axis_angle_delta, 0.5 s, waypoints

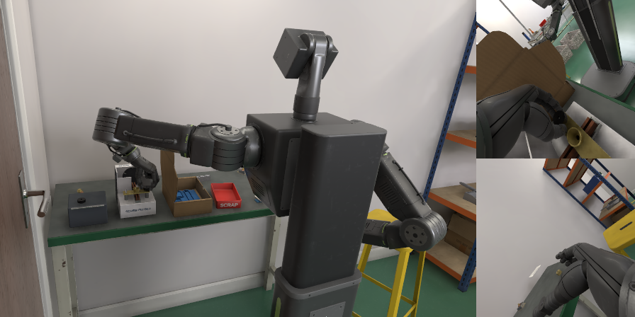R 289 -262 89, 96 28 5, 28 -96 4, 81, tips 13 -10 103, 18 89 104, 3 90 105, -11 90 102, -24 88 86. L 482 335 98, 0 1 -100, 28 96 1, 18, tips 12 -23 104, 20 -54 106, 5 -53 105, -8 -34 55, -18 -33 49. Base. Camera -693 540 653, 85 -41 -34, -41 -91 8

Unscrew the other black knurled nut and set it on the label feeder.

right position: -0.1 0.1 0.0; rotation: -0.52 -0.85 -0.06 0.2; index: 0.0 0.0 0.0; ring: 0.0 0.0 0.0
left position: -0.1 0.1 0.0; rotation: 0.00 0.00 1.00 61.6; gripper: 0.1; thumb: 0.4 -2.6 -1.0; index: -0.2 1.5 -0.5; middle: -0.1 1.0 -0.5; ring: 0.0 0.0 -0.4; little: 0.1 0.0 -0.3
base: 0.0 0.0 0.0
